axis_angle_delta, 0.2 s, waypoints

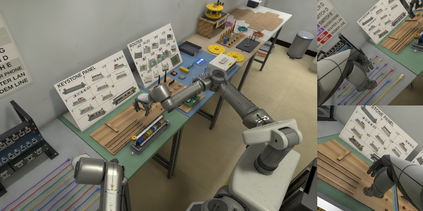R 698 -51 103, 2 1 -100, 100 1 2, 43, tips 14 21 134, 26 80 135, 6 80 136, -11 44 71. L 563 396 192, 0 0 -100, -98 21 0, 36, tips 14 -24 134, 26 -77 135, 7 -77 136, -11 -43 71. Base. Camera 122 562 995, 43 -57 -71, -77 -64 5

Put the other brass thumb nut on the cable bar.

right position: 2.6 -4.5 -1.1; rotation: -0.02 0.94 -0.33 0.2; gripper: 4.2; thumb: -0.1 0.0 0.0; index: 0.0 -0.1 0.0; middle: 0.0 -0.1 0.0; ring: -0.1 0.0 -0.1
left position: 0.0 0.0 -0.1; rotation: 0.90 0.42 0.13 0.1; gripper: 3.6; thumb: 0.0 0.0 0.0; index: 0.0 0.0 0.0; middle: 0.0 0.0 0.0; ring: 0.0 0.0 0.0
base: 0.0 0.0 0.0
